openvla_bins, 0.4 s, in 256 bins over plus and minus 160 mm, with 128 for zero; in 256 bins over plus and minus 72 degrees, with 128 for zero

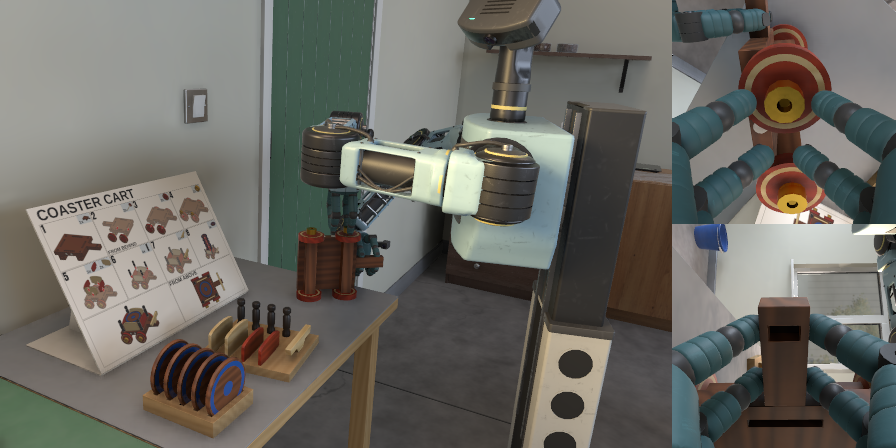R 76 88 1325, 21 29 -93, 5 -96 -29, 19, tips 18 -17 130, 19 18 130, -19 18 130, -19 -17 130. L 11 4 1261, -5 96 28, 14 29 -95, 30, tips 18 23 131, 19 -24 131, -19 -14 128, -19 14 128. Base. Camera 533, 5 -96 -28

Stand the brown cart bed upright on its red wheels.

128 128 128 128 128 128 10 128 128 128 128 128 128 128 128 128 128 128 128 129 128 124 129 100 119 76 128 127 129 128 129 128 128 125 129 128 131 129 128 128 128
